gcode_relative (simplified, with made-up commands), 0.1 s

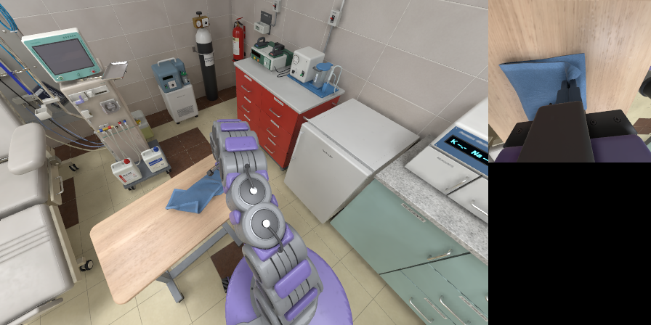R 597 -14 881, -4 -3 -100, -87 -49 5, 4. Base. Head -22 52. Camera 45 113 1750, 57 -23 -79, -38 -93 0

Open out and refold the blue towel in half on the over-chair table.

G91 G1 X-2.0 Y-1.3 Z-2.3 A0.0 B0.0 C0.0 S0.0
